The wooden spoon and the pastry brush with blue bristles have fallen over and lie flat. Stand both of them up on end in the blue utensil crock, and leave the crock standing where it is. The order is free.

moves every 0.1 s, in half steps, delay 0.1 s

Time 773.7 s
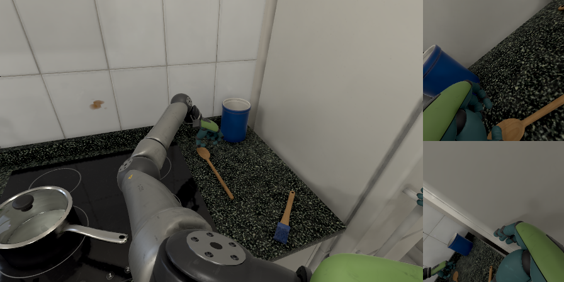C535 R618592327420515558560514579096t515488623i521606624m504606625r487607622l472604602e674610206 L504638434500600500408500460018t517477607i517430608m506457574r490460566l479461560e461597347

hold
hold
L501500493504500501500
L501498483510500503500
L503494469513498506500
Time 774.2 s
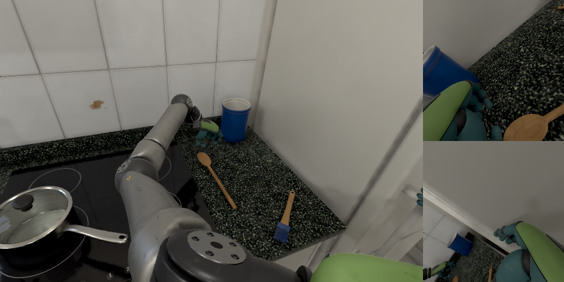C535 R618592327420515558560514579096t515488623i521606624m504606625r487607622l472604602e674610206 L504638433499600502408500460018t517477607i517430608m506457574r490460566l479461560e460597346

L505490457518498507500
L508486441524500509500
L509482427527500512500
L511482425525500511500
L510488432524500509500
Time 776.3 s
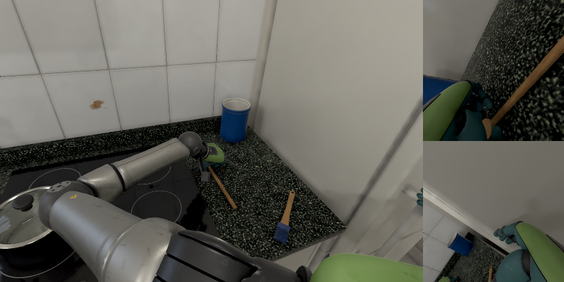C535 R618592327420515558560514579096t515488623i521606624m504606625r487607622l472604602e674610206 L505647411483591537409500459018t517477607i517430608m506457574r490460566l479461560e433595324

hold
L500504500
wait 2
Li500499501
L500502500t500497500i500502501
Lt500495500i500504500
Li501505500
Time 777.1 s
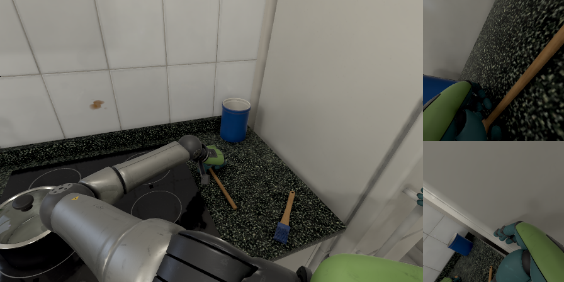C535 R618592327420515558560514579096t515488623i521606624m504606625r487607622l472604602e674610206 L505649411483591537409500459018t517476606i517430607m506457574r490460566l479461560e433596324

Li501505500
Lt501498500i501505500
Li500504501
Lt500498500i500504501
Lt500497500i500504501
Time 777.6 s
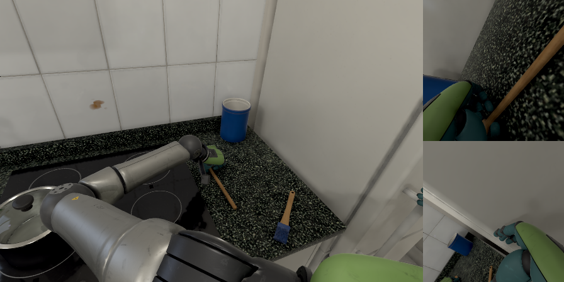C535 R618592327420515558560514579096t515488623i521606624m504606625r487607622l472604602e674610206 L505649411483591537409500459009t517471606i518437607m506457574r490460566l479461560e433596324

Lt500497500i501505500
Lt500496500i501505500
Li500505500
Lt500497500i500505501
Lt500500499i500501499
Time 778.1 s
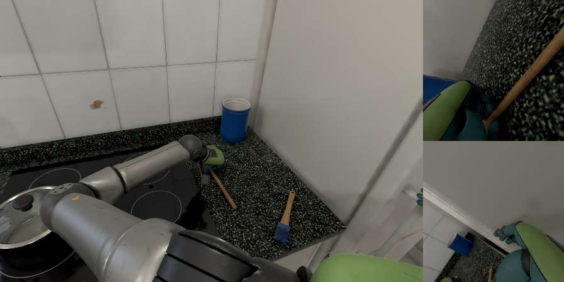C535 R618592327420515558560514579096t515488623i521606624m504606625r487607622l472604602e674610206 L505649411483591537409500459001t517466607i519443608m506457574r490460566l479461560e433596324

Lt501496497i501505497m500500498r500500498l500500498
L498504499t501491495i502508495m500500497r500500497l501500497
Lt501490495i502509495m500500497r500500497
L500500500t501489495i502510495m500500497r500500497l501499497
L500490500i501511495m500500497r500500497
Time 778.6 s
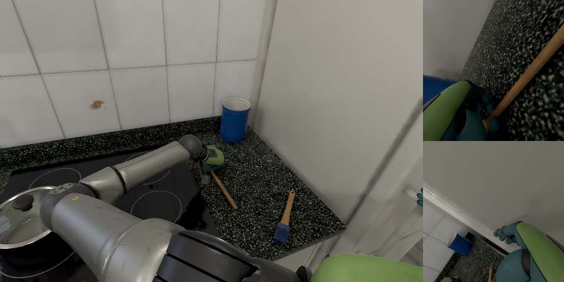C535 R618592327420515558560514579096t515488623i521606624m504606625r487607622l472604602e674610206 L505649411483591537409500459000t518465605i519444607m506457571r490460563l479461557e433596324

L500480500502502501500m500500497r500500497l500500498
L500470503504502501500t502492497i500509495m500500497r500500497l500500498
L502466504504500501500t502495498i500506496m500500497l500500498
L502458507506500502500t501497498i499505497m500500497r500499497l500499498
L505448509509502505500t501496498i500505497m500500497l500499498
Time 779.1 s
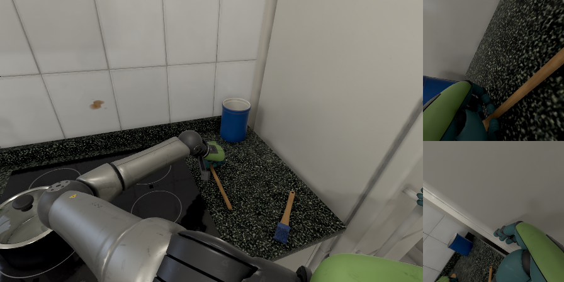C535 R618592327420515558560514579096t515488623i521606624m504606625r487607622l472604602e674610206 L505644412483591539408500460000t517465606i520445608m506457567r491460560l479460554e433594324

L507434514514502509500m500499498
L509420518519502511500m500499498r499499499l500499499
L512408523524504512500
L515400531527504515500
L519400540527504515500m500499500r500498499
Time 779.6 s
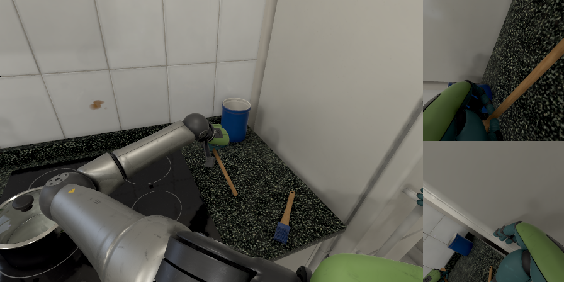C535 R618592327420515558560514579096t515488623i521606624m504606625r487607622l472604602e674610206 L507624417477582553408499462000t518465606i519445608m506456563r490459557l478459551e434591327

L520402545525502513500t501494497i501507496
L520408551524502512500t501493497
L522412558524504512500t501491496i502509495
L524416562525504513500t501490495i502510494
L526416566525504513500t501489495i502511493
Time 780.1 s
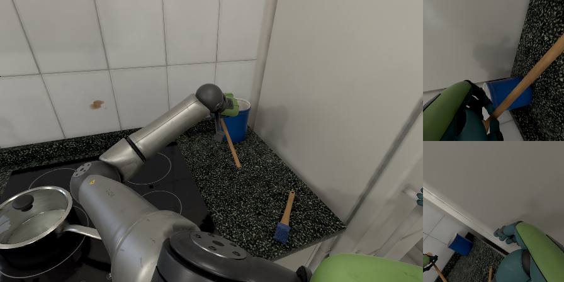C535 R618592327420515558560514579096t515488623i521606624m504606625r487607622l472604602e674610206 L512598430470564570407496464000t518465606i519445608m506455563r490457556l478458551e444591337

L527422567525504513500
L529424571525504513500
L532428574527504512500
L534430575528504513500
L535434576530504514500
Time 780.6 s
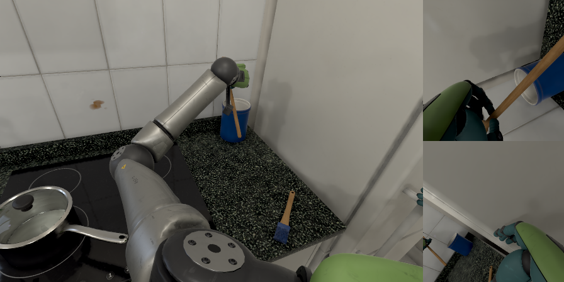C535 R618592327420515558560514578096t515488623i521606624m504606625r487607622l472604602e674610206 L520575450466542584406492466000t518465606i519445607m506455563r490457556l478458551e460588349

L538438579531504516500
L541444582531504516500
L542450580533504517500
L543460573534506518500
L546472567536506517500
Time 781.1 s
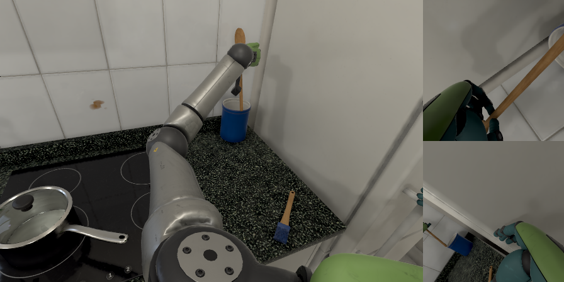C535 R618592327420515558560514578096t515488623i521606624m504606625r487607622l472604602e674610206 L530557472465512593407487466000t518465606i519445607m506455563r490457556l478458551e479581358

L540486555534504515500
L536498541531504516500
L529504524525504513500
L522508514519504511500
L515510507513504506500t501493497i502508495l500500499
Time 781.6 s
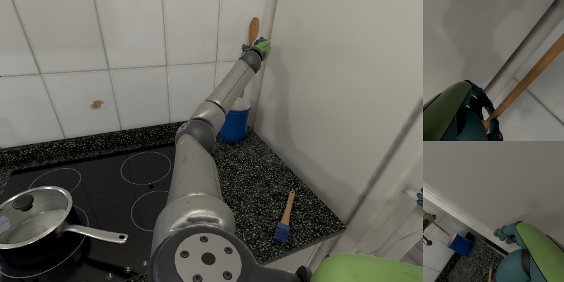C535 R618592327420515558560514579096t515488623i521606624m504606625r487607622l472604602e674610206 L541552485469480593408483466000t518465606i519445607m506455563r490457556l478458551e494579361

L510508503509502505500t501497499i501505497
L504506501
L501502498502500501500
hold
L500500500
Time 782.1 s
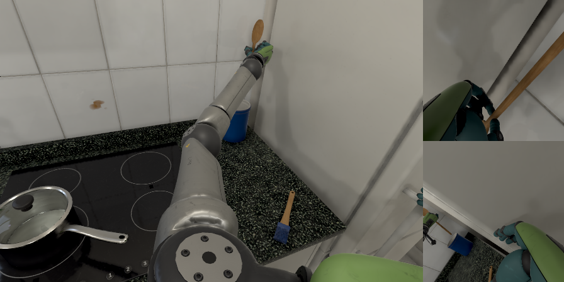C535 R618592327420515558560514579096t515488623i521606624m504606625r487607622l472604602e674610206 L543553486472472592408482466001t518466606i519445608m506455563r490457556l478458550e497581360

L500502500
L498512499501500498500
L496526499
L497544497501498498500
L495558496
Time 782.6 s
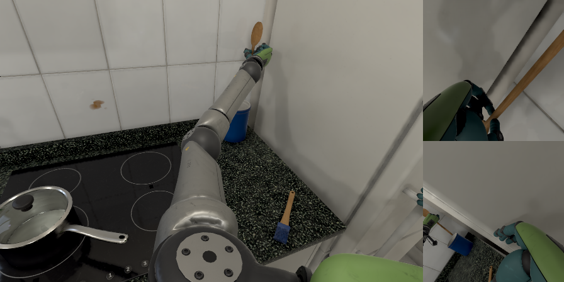C535 R618592327420515558560514579096t515488623i521606624m504606625r487607622l472604602e674610206 L543556485472471591408482466001t518466606i519445607m506455563r490457556l478458550e497583360

L495574496
L493584496501498498500
L494588495
L495586496
L495580496
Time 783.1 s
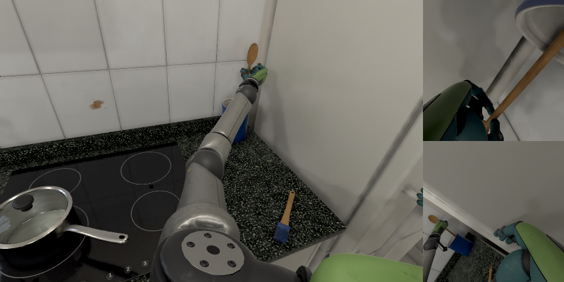C535 R618592327420515558560514579096t515488623i521606624m504606625r487607622l472604602e674610206 L542575484470471591408484465001t518466606i519445607m506455563r490457556l478458550e500598356

L497568497500498500500
L498554499
L498544499
L498530499
L498522499t500497499i501504498
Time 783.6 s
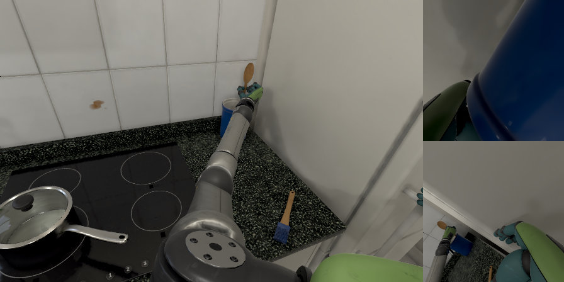C535 R618592327420515558560514579096t515488623i521606624m504606625r487607622l472604602e674610206 L541592484470471591408484464001t518466606i519445607m506455563r490457556l478458550e506607351

L500512500t500499499i500501499
Lt500501500i500499500
Li500499500
L500500500t500502500i500499500
Lt500503500i500498499
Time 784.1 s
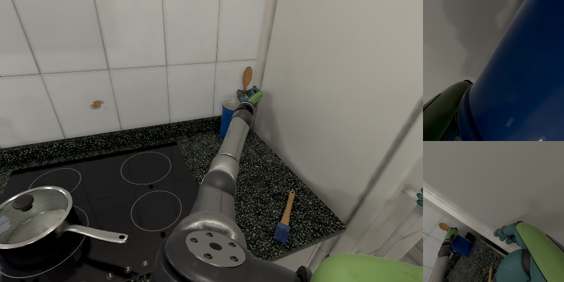C535 R618592327420515558560514579096t515488623i521606624m504606625r487607622l472604602e674610206 L541596483470471591408484464002t518467606i519443608m506455563r490457556l478458550e508608350

Lt500506500i499493499m500501502r500501501l500501501
Lt499510500i498488500m500501505r500500503l500501503
Lt499508501i499489501m500500506r500501505l501502506
Lt499503500m500500506r500503505l501500504
Li500498500m500500505r500502505l500500502
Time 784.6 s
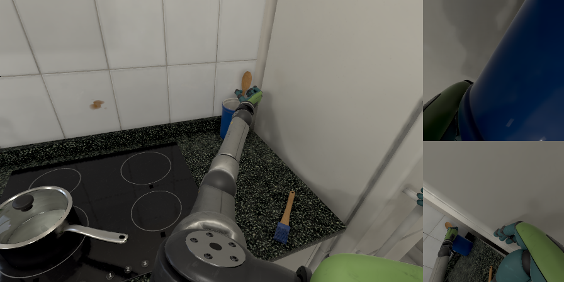C535 R618592327420515558560514579096t515488623i521606624m504606625r487607622l472604602e674610206 L541596483470471591408484464018t517477607i517432608m506456567r490457559l478460554e508608350

Lm500501504r500501505l500500502
Lm500501503
hold
Ll500500502
hold
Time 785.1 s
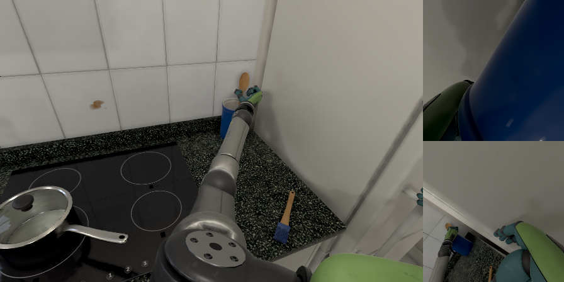C535 R618592327420515558560514579096t515488623i521606624m504606625r487607622l472604602e674610206 L541596483470471591408484464018t517477607i517430608m506457574r490460566l478460557e508608350

hold
L503496487l501501501
L509488471
L515478455504502498500
L521466444507504495500
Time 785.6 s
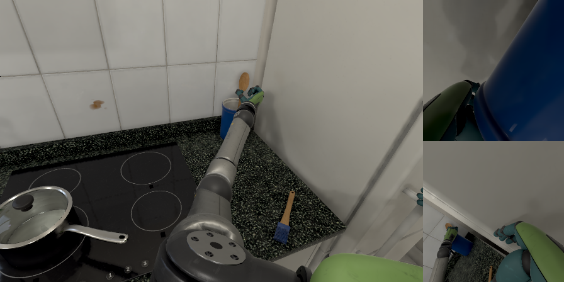C535 R618592327420515558560514579096t515488623i521606624m504606625r487607622l472604602e674610206 L542594479470471591408484464018t517477606i517430608m506457574r490460566l479461560e505611349

L523448438511510491500
L524432437516516487500
L529424438517522486500
L533424436514528486500t499503500i499497500
L534430432510534488500t499508501i499492500
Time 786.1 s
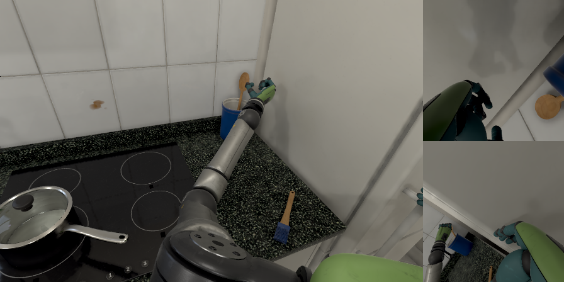C535 R618592327420515558560514579096t515488623i521606624m504606625r487607622l472604602e674610206 L550577462479463591403498477018t517477606i517430608m506457574r490460566l479461560e496619344

L533440426505536491500t499508502i499492501
L533452418498536496500
L532464406494534500500
L528478398489530504500
L526486394486528504500
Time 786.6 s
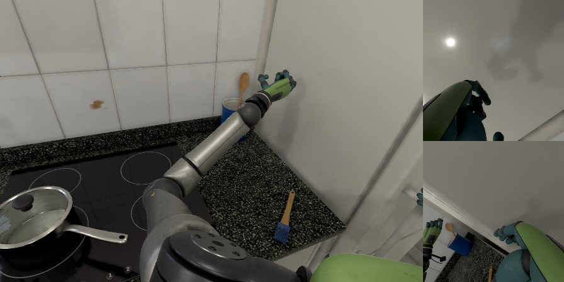C535 R618592327420515558560514579096t515488623i521606624m504606625r487607622l472604602e674609206 L559565440506464593400503508031t516485608i516421609m506457574r490460566l479461560e474611345

L522496396484526507500
L519504396479526509500
L515514395475524511500e434440492
L512522395473522514500e444444489
L510530401472520515500e452446489
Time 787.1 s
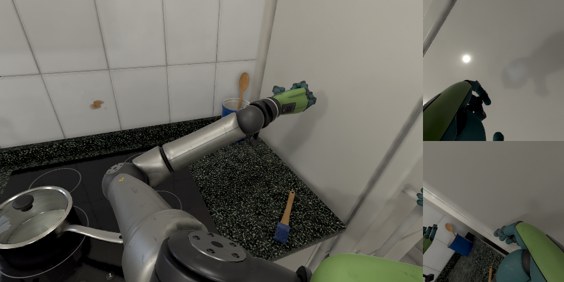C535 R618592327420515558560514579096t515488623i521606624m504606625r487607622l472604602e674610206 L566567411530483594405499530031t516485608i516421609m506457574r490460566l479461560e454598343

L506536403469518515500e458448488
L503542409469514515500e466458490
L501548412467512517500
L499552418467510517500
L497554422467508517500
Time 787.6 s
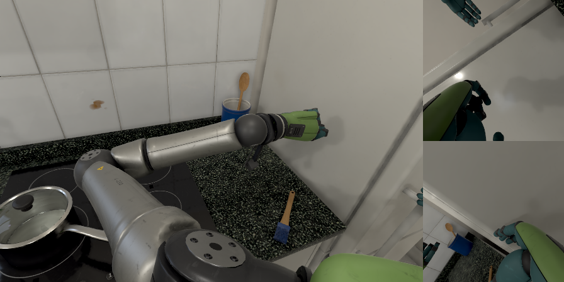C535 R618592327420515558560514579096t515488623i521606624m504606625r487607622l472604602e674610206 L567579385542516589410497543031t516485608i516421609m506457574r490460566l479461560e444586340

L495556428466506516500
L493560434465504517500
L491562440465504517500
L489564444466502519500
L488566446465500517500
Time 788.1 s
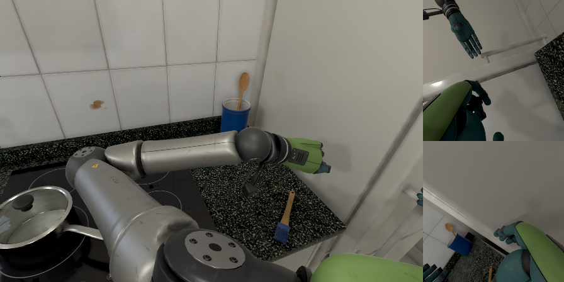C535 R618592327420515558560514579096t515488623i521606624m504606625r487607622l472604602e674610206 L565597366541549577412497548031t516485608i516421609m506457574r490460566l479461560e442584338

L489566451466500516500
L488568458466498516500
L487568463466498519500
L487568468466498519500
L486568473466496516500
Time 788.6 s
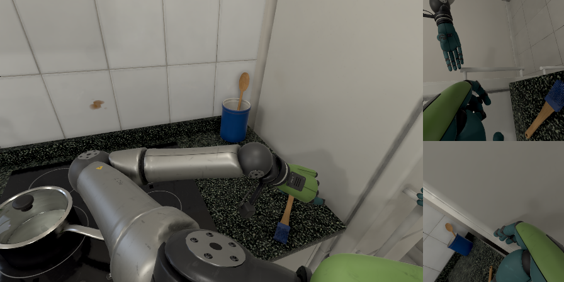C535 R618592327420515558560514579096t515488623i521606624m504606625r487607622l472604602e674610206 L561616353530576557412499548031t516485608i516421609m506457574r490460566l479461560e442586338

L488564480469496515500
L489558485471496512500
L491548492477496512500
L493536496482498509500
L495528496486498507500
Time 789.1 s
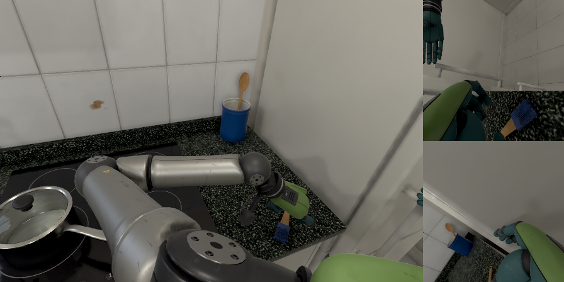C535 R618592327420515558560514579096t515488623i521606624m504606625r487607622l472604602e674610206 L557632348518591536411500545031t516485608i516421609m506457574r490460566l479461560e444590338

L495520496491498505500
L498512499
L500504500497500500500
hold
L499498502
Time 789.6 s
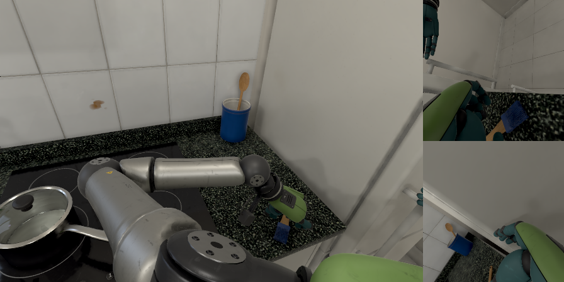C535 R618592327420515558560514579096t515488623i521606624m504606625r487607622l472604602e674610206 L557636347515594530410500544031t516485608i516421609m506457574r490460566l479461560e445591339

L499500502
L502512501
L503526503
L505536504
L503544505
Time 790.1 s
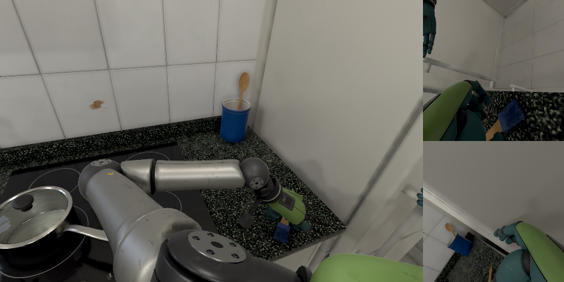C535 R618592327420515558560514579096t515488623i521606624m504606625r487607622l472604602e674610206 L557639348515594531410500544031t516485608i516421609m506457574r490460566l479461560e445592338

L503542503
L502536501
L502526501
L500518500
L500510500
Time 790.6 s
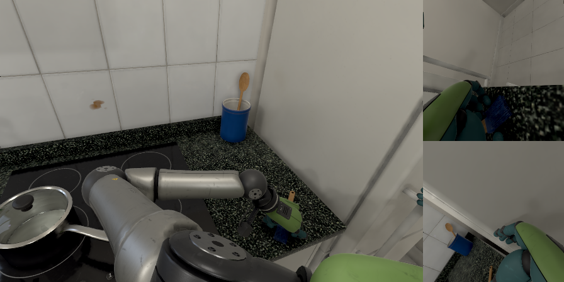C535 R618592327420515558560514579096t515488623i521606624m504606625r487607622l472604602e674610206 L558649349515594531410500544031t516485608i516421609m506457574r490460566l479461560e446596337

hold
Li500499501
Lt501501501
hold
L500506500
L500502500t501498499i500502499
Lt501496499i501505499
Lt501496499
Lt501495499i501505500
Lt501495499i501505500
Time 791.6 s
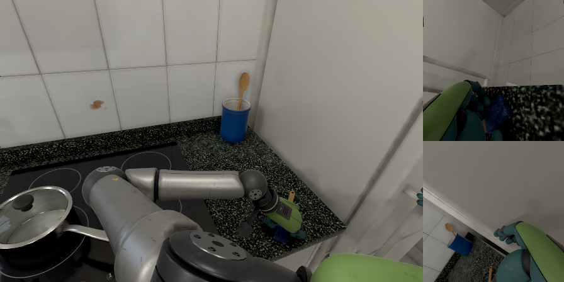C535 R618592327420515558560514579096t515488623i521606624m504606625r487607622l472604602e674610206 L558649349515594531410500544026t516482607i516425607m506457574r490460566l479461560e447596337

Lt500497500i500505500
Lt500498500i500505500
Lt500501500i500501500
Lt500496499i501505498m500500498r500500498l500499498
Lt501491497i502509496m500500497r500500497l501500497
L500498500t501490497i502510496m500500497r500500497l501500497
L500488500500498500500t501492498i501508498m500500497r500500497l501500497
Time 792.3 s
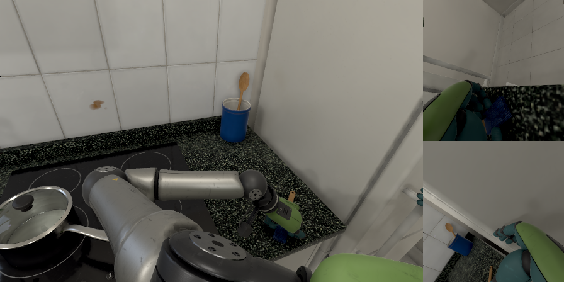C535 R618592327420515558560514579096t515488623i521606624m504606625r487607622l472604602e674610206 L558649349515594531410500544019t517478606i517431607m506457572r490460564l479461558e446596337

L503478500498498499500t500495499i500506499m500500497r500500497
L506472500497496497500m500500497r500500497l500500498e499486507
L507466501495494496500m500500497r500500497l500500498
L509460502494492495500m500500497l500500498
L512456502491488492500m500500497r500499497l500499498
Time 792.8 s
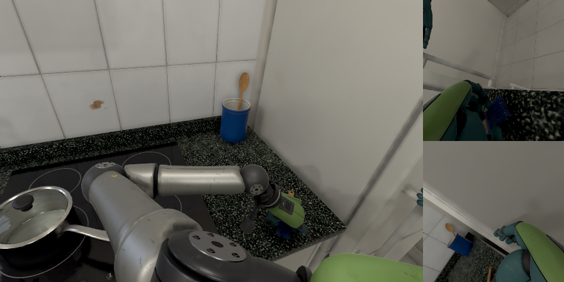C535 R618592327420515558560514579096t515488623i521606624m504606625r487607622l472604602e674610206 L559643349516594529409502541018t517477607i517431608m506456567r490460560l479461554e446594338

L515450504486484491500
L518446507483480489500m500499498l500499499
L522442511480476486500r499499499l500499499
L524438518480474483500t500494498i501508497
L522432526479474482500t500493497i502509496m500499499r500498499l500499499
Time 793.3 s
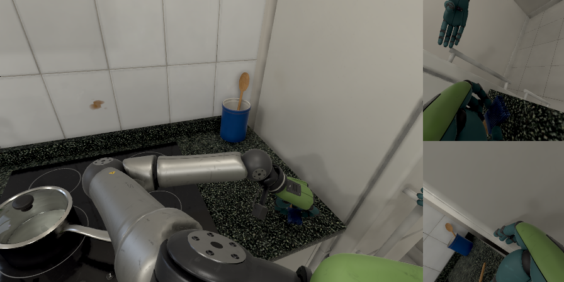C535 R618592327420515558560514579096t515488623i521606624m504606625r487607622l472604602e674610206 L563629350521596519404516524019t517477607i517431608m506456564r490459557l478459552e447592340

L517426535477474484500t500491497i502510496
L511426546479474485500t500490496i502511495
L509424555479472485500t500489496i502512495
L505426562477472484500
L503428568479474482500
